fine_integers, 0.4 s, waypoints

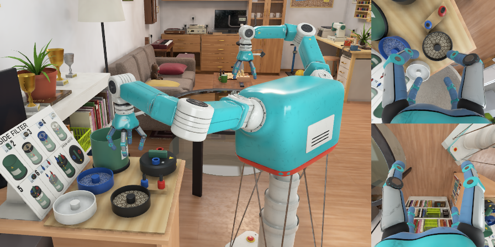R 427 -208 320, 0 0 -100, 0 100 0, 126, tips 0 -73 123, 72 0 123, 0 72 123, -72 0 123. L 241 601 228, 1 0 -100, -64 -77 -1, 72, tips 0 43 123, 44 0 123, 0 -43 123, -43 0 123. Base. Camera -589 1041 685, 71 -59 -38, -64 -77 0
42684,-20798,31987,5,-31401,-9,12610,0,-7258,12321,7239,0,12327,0,7241,12327,-7240,0,12327,24148,60144,22780,-29502,10668,-75,7248,0,4272,12304,4385,0,12294,0,-4316,12276,-4319,0,12275,0,0,0

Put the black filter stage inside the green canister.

42698,-20806,31979,1,-31406,-9,12610,0,-7253,12323,7235,0,12329,0,7235,12329,-7235,0,12329,23075,59519,14358,-29501,10664,-105,4852,0,3018,12311,3180,0,12305,0,-3123,12287,-3126,0,12285,-7,-2,5
